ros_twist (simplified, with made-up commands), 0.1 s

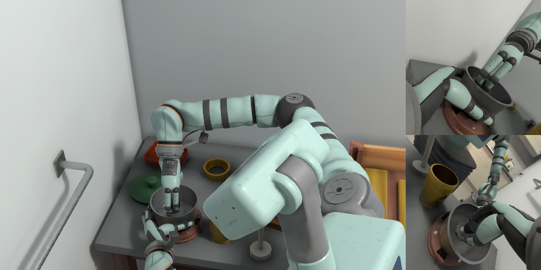R 533 -263 72, 0 1 -100, -41 91 1, 29, tips 12 18 104, 18 60 105, 4 61 105. L 531 -246 49, -8 -98 -17, -100 8 0, 81, tips 12 13 102, 17 -100 98, 3 -98 101. Base. Camera -81 553 1072, 42 -66 -62, -86 -50 -5

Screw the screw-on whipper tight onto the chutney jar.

right_twist: {linear: {x: -0.004, y: 0.002, z: -0.006}, angular: {x: 0.02, y: 0.02, z: 2.11}}
right_gripper: {position: 0.030}
right_thumb: {thumb_x: 0.000, thumb_y: 0.000, thumb_z: 0.000}
right_index: {index_x: 0.000, index_y: 0.000, index_z: 0.000}
right_middle: {middle_x: 0.000, middle_y: 0.000, middle_z: 0.000}
left_twist: {linear: {x: 0.000, y: 0.000, z: 0.000}, angular: {x: 0.00, y: 0.00, z: 0.00}}
left_gripper: {position: 0.081}
left_thumb: {thumb_x: 0.000, thumb_y: 0.000, thumb_z: 0.000}
left_index: {index_x: 0.000, index_y: 0.000, index_z: 0.000}
left_middle: {middle_x: 0.000, middle_y: 0.000, middle_z: 0.000}
cmd_vel: {linear: {x: 0.000, y: 0.000}, angular: {z: 0.00}}
